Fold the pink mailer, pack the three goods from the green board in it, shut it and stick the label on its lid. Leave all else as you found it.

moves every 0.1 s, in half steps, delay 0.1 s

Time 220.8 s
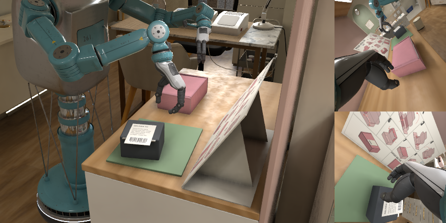C528 R498629507469595504570526434044t515517624i521576625m504577625e427595512 L537634629499598479504521598036t515479625i521428625m504428625e492612709

R444500403511582507500
R444500403511582507500
R444502403511582507500
R451502418509570505500
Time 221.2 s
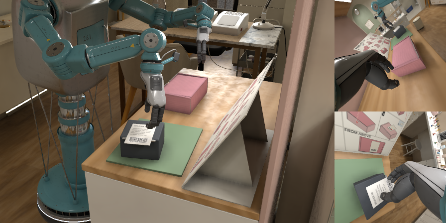C528 R486629488475592531518536408044t515517624i521576625m504577625e424592509 L537634629499598479504521598036t515479625i521428625m504428625e492612709

R464502439505552503500
R479502465503530503500
R491502486
hold
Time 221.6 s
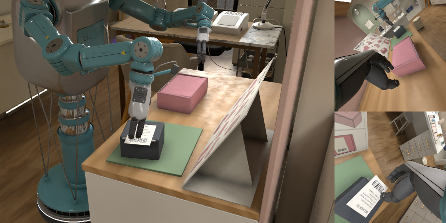C528 R480629477485589542486540410044t515517624i521576625m504577625e424589509 L537634629499598479504521598036t515479625i521428625m504428625e492612709

hold
R501504502
R503518503
R502534506
R502542506
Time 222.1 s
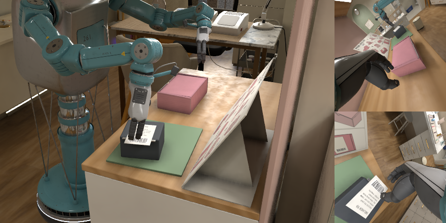C528 R480632477485590542486540409044t515517624i521576625m504577625e424590509 L537634629499598479504521598036t515479625i521428625m504428625e492612709

R501542504
R501538507
R501532514
R503516523
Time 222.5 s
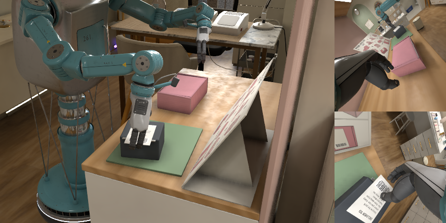C528 R480640479485590542486540409044t515517624i521576625m504577625e423595510 L537634629499598479504521598036t515479625i521428625m504428625e492612709

R503498529
R502486522
R502482512
R501488504
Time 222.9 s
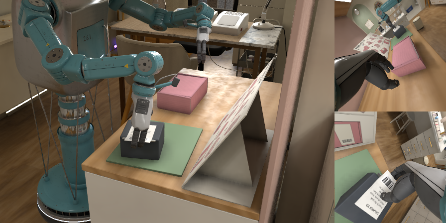C528 R481640484485590541486540409044t515517624i521576625m504577625e422596510 L537634629499598479504521598036t515479625i521428625m504428625e492612709

hold
hold
R499498498t500503500i500498500m500498500
R500496497t500505500i500496500m500496500
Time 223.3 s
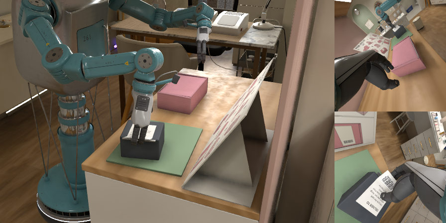C528 R481639484485590542486540409044t515518624i521576625m504577625e422596510 L537634629499598479504521598036t515479625i521428625m504428625e492612709

Ri500496500m500496500
R499498498497500500500t500504500i500496500m500496500
R499498498t500503500i500496500m500496500
R499498498t500503500i500496500m500496500
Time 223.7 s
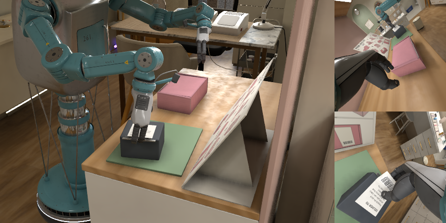C528 R481638483485590541487539409034t515522624i521571625m504572625e422595509 L537634629499598479504521598036t515479625i521428625m504428625e492612709

R500498497t500503500i500496500m500496500e499492496
R500496497t500503500i500496500m500496500
R499496498t500503500i500496500m500496500
R499496498t500503500i500496500m500496500
